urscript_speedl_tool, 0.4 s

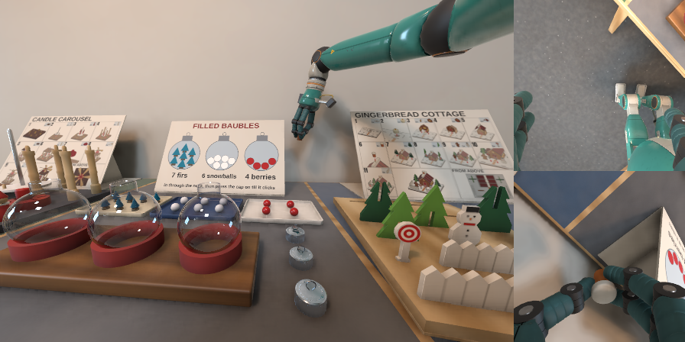R 157 -20 624, -22 96 15, -68 -3 -73, 5, tips 0 -11 143, 12 12 146, -12 11 145. L -416 -129 -56, 0 100 0, 83 0 56, 126, tips 0 75 145, 12 -74 147, -12 -74 147. Base. Head -34 10. Camera 167, 0 18 98, 100 0 0

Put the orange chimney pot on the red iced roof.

speedl(in_tool([-0.052, 0.011, -0.208, -0.01, -0.01, -0.02]), a=5) # right
rq_move(255) # right
set_thumb([0.000, -0.003, 0.003]) # right
set_index([0.000, 0.000, 0.000]) # right
set_middle([0.000, 0.003, 0.002]) # right
speedl(in_tool([0.000, 0.000, 0.000, 0.00, 0.00, 0.00]), a=5) # left
rq_move(0) # left
set_thumb([0.000, 0.000, 0.000]) # left
set_index([0.000, 0.000, 0.000]) # left
set_middle([0.000, 0.000, 0.000]) # left
set_base([0.000, 0.000, 0.000])
set_head([0.00, 0.00])
